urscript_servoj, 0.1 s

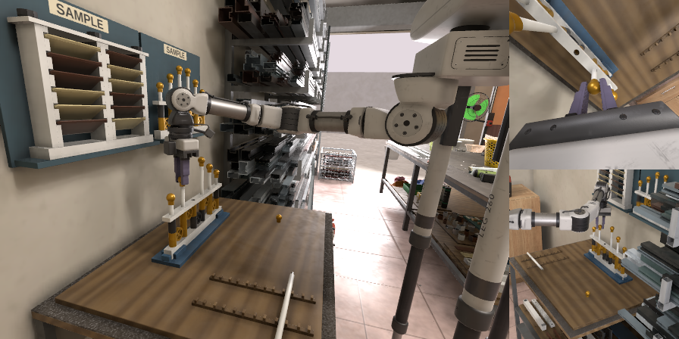R joints 34 86 -81 80 85 -98 -13, 831 62 235, 0 0 -100, -86 51 0, 21. Torso joints 645. Base. Camera 448 700 447, 24 -94 -24, -96 -26 4
servoj([0.5877, 1.5067, -1.4110, 1.4025, 1.4823, -1.7145, -0.2330])
rq_move(205)
set_torso([0.645])
set_base([0.000, 0.000, 0.0000])

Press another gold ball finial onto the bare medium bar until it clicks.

servoj([0.5894, 1.5060, -1.4100, 1.4060, 1.4814, -1.7151, -0.2314])
rq_move(168)
set_base([0.000, 0.000, 0.0001])
